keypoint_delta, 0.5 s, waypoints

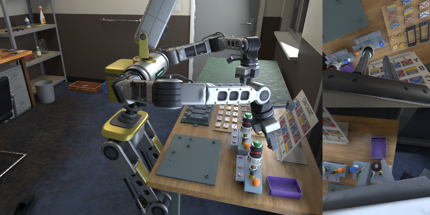R 375 499 747, 39 92 2, 6 0 -100, 25. L 368 435 1074, 1 100 -1, 76 0 65, 36. Base. Camera 703, -1 43 90, 100 2 0

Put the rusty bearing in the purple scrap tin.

R588570490488504494491504518 L490482546500500502500500502 B500500500
